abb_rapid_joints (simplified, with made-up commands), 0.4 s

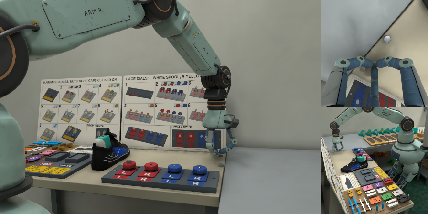R joints 24 54 65 4 53 -126, 567 -261 23, 1 -1 -100, -18 98 -1, 10, tips 0 -13 132, 11 7 133, -11 6 132. Torso joints 261. Base. Camera -264 -337 265, 95 31 -10, 30 -95 -4
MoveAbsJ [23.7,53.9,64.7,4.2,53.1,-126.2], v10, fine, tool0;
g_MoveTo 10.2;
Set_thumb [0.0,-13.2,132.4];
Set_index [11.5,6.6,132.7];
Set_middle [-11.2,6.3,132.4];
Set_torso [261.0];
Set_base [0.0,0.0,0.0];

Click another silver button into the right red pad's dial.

MoveAbsJ [20.9,40.4,89.1,4.3,42.2,-124.1], v300, fine, tool0;
g_MoveTo 0.0;
Set_thumb [0.0,-10.0,130.3];
Set_index [4.5,2.5,127.7];
Set_middle [-5.2,3.3,128.4];
Set_base [-0.2,-0.1,0.0];
